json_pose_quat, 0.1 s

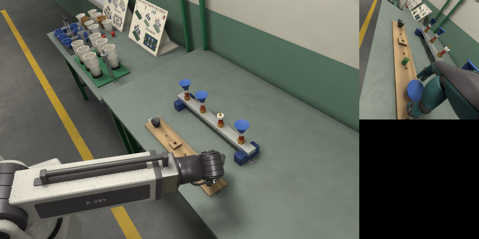R 573 79 46, -1 0 -100, 41 91 0, 66, tips 15 7 122, 24 87 123, 7 88 123, -8 32 78, -18 32 70. Base. Camera 396 -449 862, 14 71 -69, 94 -32 -13
{"arm": {"position": [0.573, 0.079, 0.046], "rotation": [0.005, -0.212, -0.977, 0.001], "gripper": 0.066, "thumb": [0.015, 0.007, 0.122], "index": [0.024, 0.087, 0.123], "middle": [0.007, 0.088, 0.123], "ring": [-0.008, 0.032, 0.078], "little": [-0.018, 0.032, 0.070]}, "base": [0.000, 0.000, 0.000]}

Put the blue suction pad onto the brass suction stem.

{"arm": {"position": [0.573, 0.079, 0.036], "gripper": 0.049, "thumb": [0.015, 0.015, 0.122], "index": [0.024, 0.076, 0.123], "middle": [0.007, 0.077, 0.123], "little": [-0.017, 0.032, 0.070]}}
